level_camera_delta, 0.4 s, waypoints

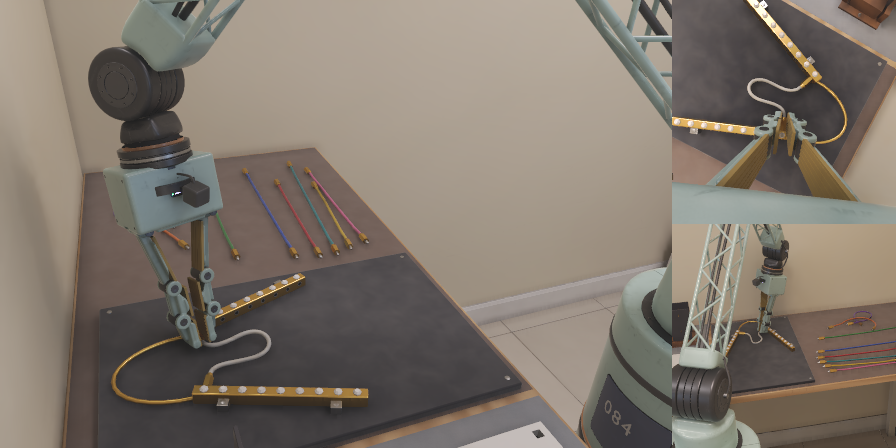R -186 505 608, 15 97 -18, -76 0 -65, 10. Base. Camera 547, 1 48 88, 100 -2 0

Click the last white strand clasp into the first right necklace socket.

R501500502501500500515 B500500500
